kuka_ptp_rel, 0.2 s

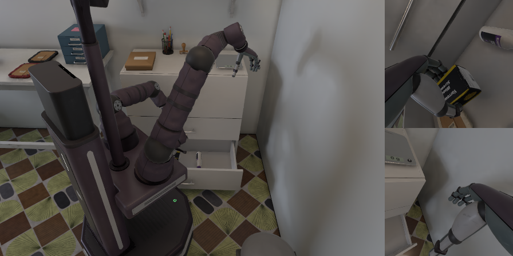R joints -23 28 3 84 -49 51 52, 696 -80 928, 0 0 -100, 99 -10 0, 114, tips 15 -24 137, 21 109 141, 4 109 141, -13 110 136, -28 111 118. L joints 26 90 15 93 44 -68 -48, 447 249 243, -15 20 -97, -80 -59 0, 66, tips 16 -7 140, 21 -88 141, 4 -88 141, -12 -88 136, -28 -85 121. Torso joints 287. Camera -332 -806 1517, 53 58 -62, 74 -68 0

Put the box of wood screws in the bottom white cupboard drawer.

L: PTP_REL {A1 0.16, A2 3.00, A3 -0.57, A4 -4.83, A5 -0.50, A6 1.85, A7 -0.97}
L: GRIP(51.6)
